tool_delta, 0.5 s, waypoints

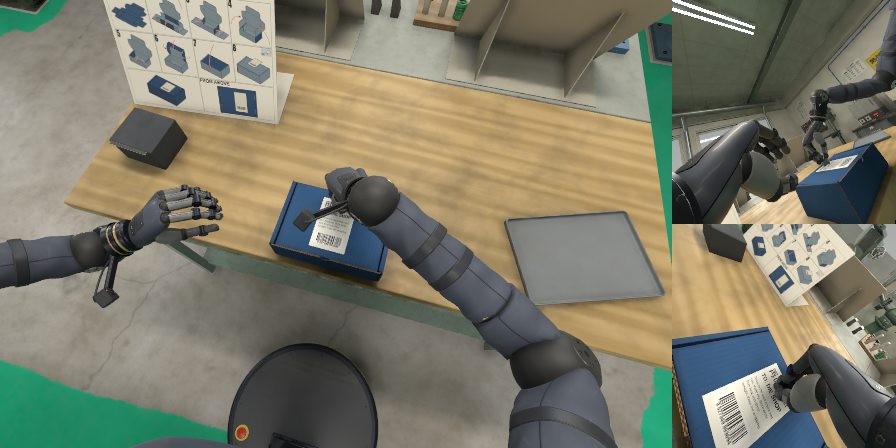R 2 588 287, 1 100 -2, -34 2 94, 0, tips 14 41 124, 21 49 125, 4 51 125, -13 51 122, -27 53 109. L -234 525 228, 85 46 25, -41 88 -24, 30, tips 15 -24 125, 21 -70 125, 4 -70 125, -13 -70 122, -27 -72 109. Base. Camera 1527, -1 92 39, 100 1 0

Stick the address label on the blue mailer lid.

R496504508501500501500t503521492i499492496m501497498r500500500l500501500 L498500501500500500499t500500500i500500500m500500500r500500500l500500500 B500500500
